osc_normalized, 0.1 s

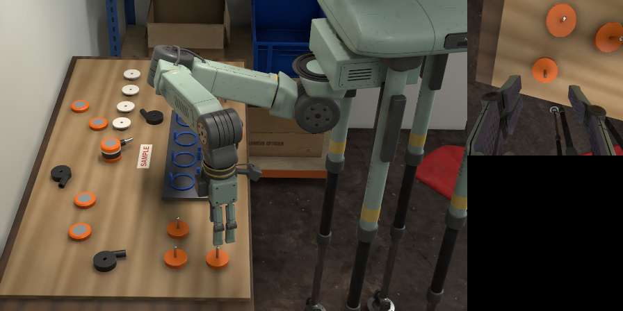R 519 304 920, -1 0 -100, 10 -99 0, 59. Base. Camera 718 1360 1932, -17 -77 -61, -98 19 2

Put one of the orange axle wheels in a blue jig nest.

[0.009, 0.002, -0.053, 0.000, -0.005, 0.007, 0.02, 0.000, 0.000, 0.000]
